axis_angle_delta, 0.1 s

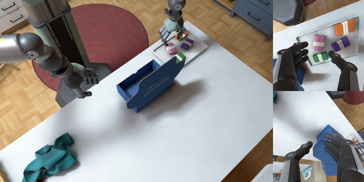R 518 -121 1051, 14 31 -94, -68 72 13, 32, tips 0 -25 145, 23 24 146, 0 24 146, -23 24 147. L 478 384 915, 1 0 -100, 38 92 0, 57, tips 0 38 145, 23 -37 146, 0 -37 146, -23 -36 147. Base. Camera 1003 -242 1841, -39 28 -88, 64 77 -4

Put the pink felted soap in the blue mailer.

right position: 0.0 0.0 0.0; rotation: -0.23 0.97 -0.09 0.1; gripper: 3.2; thumb: 0.0 0.0 0.0; index: 0.0 -0.1 0.0; middle: 0.0 0.1 0.1; ring: 0.0 0.0 0.0
left position: 0.1 0.3 -4.3; rotation: 0.22 0.60 -0.77 0.2; gripper: 5.8; thumb: 0.0 0.0 0.0; index: 0.0 -0.1 0.0; middle: 0.0 -0.1 0.0; ring: 0.0 -0.1 0.0
base: 0.0 0.0 0.0
